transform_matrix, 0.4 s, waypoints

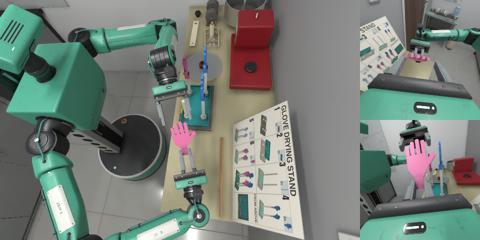R 583 -245 1067, -25 97 9, 97 25 0, 21. L 560 -154 1170, 23 -86 -46, -97 -25 -1, 81. Base. Camera 662 -399 1739, -15 39 -91, 99 7 -13
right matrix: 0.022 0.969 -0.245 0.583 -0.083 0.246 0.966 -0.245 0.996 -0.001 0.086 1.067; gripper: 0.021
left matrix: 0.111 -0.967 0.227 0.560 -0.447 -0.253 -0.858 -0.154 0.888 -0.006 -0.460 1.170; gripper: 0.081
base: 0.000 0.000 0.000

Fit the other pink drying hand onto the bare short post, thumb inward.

right matrix: 0.022 0.969 -0.245 0.583 -0.084 0.246 0.966 -0.245 0.996 -0.001 0.087 1.067; gripper: 0.000
left matrix: 0.104 -0.970 0.221 0.568 -0.438 -0.244 -0.865 -0.182 0.893 -0.007 -0.451 1.156
